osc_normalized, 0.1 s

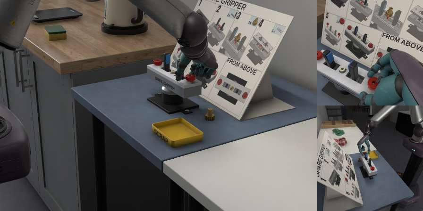R 619 70 113, -10 53 -84, 98 18 0, 19, tips 15 23 124, 15 70 125, 6 43 74, -10 40 66, -21 39 60. Base. Camera -121 -1021 577, 47 79 -39, 86 -51 1

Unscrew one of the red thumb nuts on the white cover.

[0.002, -0.012, -0.002, 0.000, 0.000, 0.000, 0.62, 0.000, 0.000, 0.000, -0.003, 0.016, 0.002, 0.000, 0.000, 0.000, 0.000, 0.000, 0.000, 0.000, 0.000, 0.000, 0.000, 0.000, 0.000]
